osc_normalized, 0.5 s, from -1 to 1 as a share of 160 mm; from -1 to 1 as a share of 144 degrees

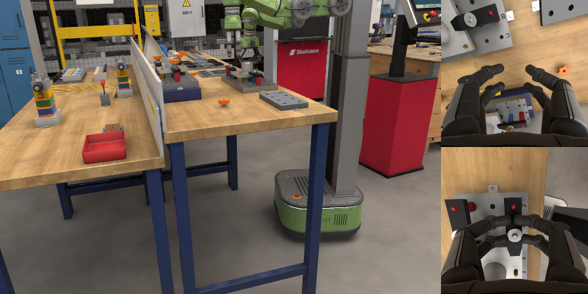R 391 -26 963, 4 -23 -97, -97 -26 2, 3, tips 19 -12 130, 18 7 130, -18 19 130, -18 -18 130. L 481 301 1059, 0 0 -100, 0 100 0, 36, tips 18 26 147, 18 -26 147, -18 -26 147, -18 26 147. Base. Camera 542 1795 1225, 1 -93 -37, -100 1 -4

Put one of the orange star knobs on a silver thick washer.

[0.000, 0.002, -0.009, 0.000, 0.000, 0.000, 0.42, 0.000, -0.050, 0.002, 0.000, 0.073, 0.002, 0.000, 0.035, 0.006, 0.000, -0.035, 0.006, 0.000, 0.000, 0.000, 0.000, 0.000, 0.000, 0.42, 0.000, 0.000, 0.000, 0.000, 0.000, 0.000, 0.000, 0.000, 0.000, 0.000, 0.000, 0.000, 0.000, 0.000, 0.000]
